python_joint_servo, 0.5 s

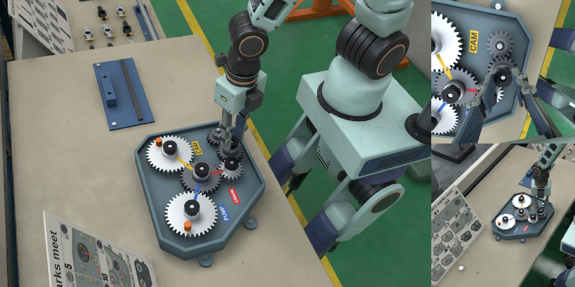R joints -12 9 -19 146 6 26 -127, 298 -32 101, 0 -1 -100, -91 -42 0, 31. Torso joints 405. Base. Camera 605 551 828, -27 -60 -75, -94 34 7
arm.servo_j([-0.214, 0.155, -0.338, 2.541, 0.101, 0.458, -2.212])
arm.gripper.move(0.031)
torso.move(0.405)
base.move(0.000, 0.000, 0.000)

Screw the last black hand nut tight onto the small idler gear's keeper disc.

arm.gripper.move(0.046)
